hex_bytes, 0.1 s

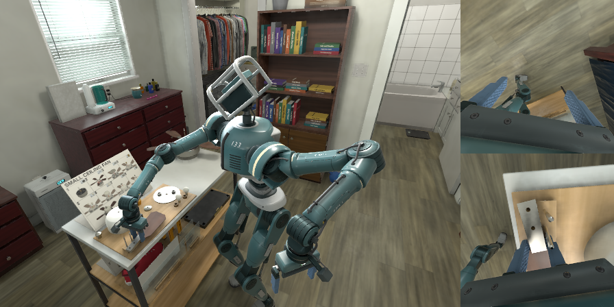R -455 870 775, -1 100 0, -94 -1 34, 32. L 160 675 427, -1 100 0, -94 -1 -34, 110. Base. Camera 906, -2 49 87, 100 4 0

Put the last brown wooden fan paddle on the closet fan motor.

800800800800800800FDD800800800800800800000800800800
